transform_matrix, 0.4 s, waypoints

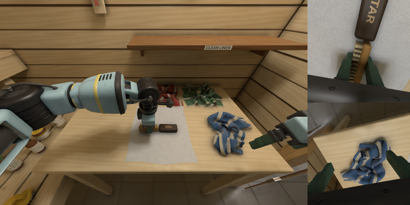R 364 -352 936, 18 -1 -98, 0 100 -1, 110. L 501 18 820, 0 -1 -100, -100 0 0, 26. Base. Head 0 42. Camera 226 0 1223, 74 0 -67, 0 -100 0
right matrix: -0.984 -0.002 0.178 0.364 -0.003 1.000 -0.005 -0.352 -0.178 -0.005 -0.984 0.936; gripper: 0.110
left matrix: -0.003 -1.000 0.004 0.501 -1.000 0.003 -0.007 0.018 0.007 -0.004 -1.000 0.820; gripper: 0.026
base: 0.000 0.000 0.000
head: -0.002 0.732

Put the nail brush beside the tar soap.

right matrix: -0.984 -0.002 0.178 0.364 -0.003 1.000 -0.005 -0.352 -0.178 -0.006 -0.984 0.936
left matrix: -0.003 -1.000 0.004 0.501 -1.000 0.003 -0.008 0.019 0.008 -0.004 -1.000 0.820; gripper: 0.049
head: -0.004 0.732
